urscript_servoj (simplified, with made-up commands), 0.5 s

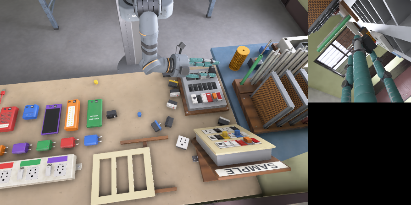R joints -11 13 57 113 57 93 -108, 549 306 95, 0 98 -22, 1 -22 -98, 52. Torso joints 639. Base. Camera 1081 -36 773, -49 7 -87, 13 99 1
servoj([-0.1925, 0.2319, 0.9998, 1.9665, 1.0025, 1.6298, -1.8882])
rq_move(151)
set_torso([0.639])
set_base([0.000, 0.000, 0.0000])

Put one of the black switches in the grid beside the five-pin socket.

servoj([-0.1912, 0.2281, 1.0224, 1.9484, 0.9972, 1.6307, -1.8936])
rq_move(169)
